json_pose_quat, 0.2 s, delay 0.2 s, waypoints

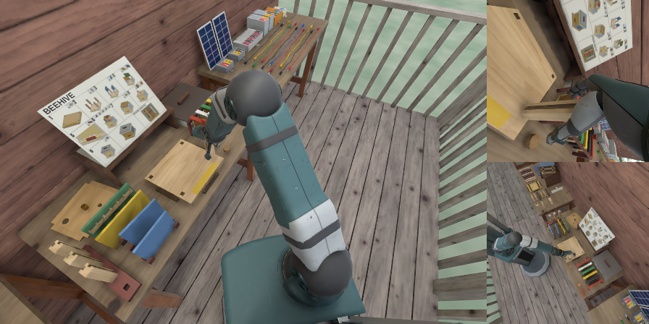R 643 221 154, 35 -24 -90, 65 76 4, 89, tips 15 -6 124, 22 99 126, 4 99 125. Base. Head -9 55. Camera 11 162 870, 56 -9 -82, -16 -99 0
{"arm": {"position": [0.643, 0.221, 0.154], "rotation": [0.212, 0.341, 0.914, -0.055], "gripper": 0.089, "thumb": [0.015, -0.006, 0.124], "index": [0.022, 0.099, 0.126], "middle": [0.004, 0.099, 0.125]}, "base": [0.000, 0.000, 0.000], "head": [-0.158, 0.965]}

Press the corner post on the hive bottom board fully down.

{"arm": {"position": [0.653, 0.226, 0.139], "rotation": [0.120, 0.502, 0.856, 0.044], "index": [0.022, 0.099, 0.125], "middle": [0.004, 0.099, 0.126]}, "base": [0.000, 0.000, -0.001]}
